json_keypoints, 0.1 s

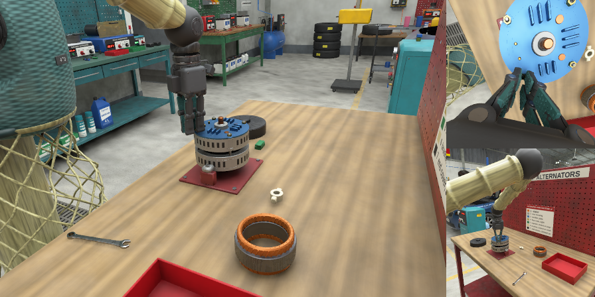R 650 -236 150, 1 0 -100, 61 -79 1, 9. Camera 802 -954 424, -10 90 -42, 100 9 -4
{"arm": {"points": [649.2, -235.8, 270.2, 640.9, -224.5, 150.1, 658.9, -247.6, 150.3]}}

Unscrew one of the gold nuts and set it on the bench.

{"arm": {"points": [653.1, -239.0, 269.9, 641.9, -233.3, 149.8, 665.2, -245.7, 150.0]}}
